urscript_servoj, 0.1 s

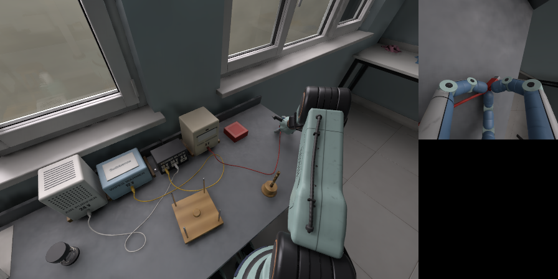R joints 57 58 76 81 19 -33, 406 -605 12, 49 -36 -79, -18 -93 32, 8, tips 0 -10 132, 12 7 131, -10 6 132. Torso joints 212. Base. Camera 41 165 720, 56 -39 -74, -57 -82 0
servoj([0.9962, 1.0122, 1.3276, 1.4131, 0.3349, -0.5698])
rq_move(241)
set_thumb([0.000, -0.010, 0.132])
set_index([0.012, 0.007, 0.131])
set_middle([-0.010, 0.006, 0.132])
set_torso([0.212])
set_base([0.000, 0.000, 0.0000])

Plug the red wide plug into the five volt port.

servoj([0.9984, 0.9947, 1.3339, 1.3788, 0.3386, -0.5343])
rq_move(255)
set_thumb([0.000, -0.008, 0.131])
set_index([0.010, 0.005, 0.130])
set_middle([-0.005, 0.003, 0.129])
set_base([0.000, 0.000, -0.0002])
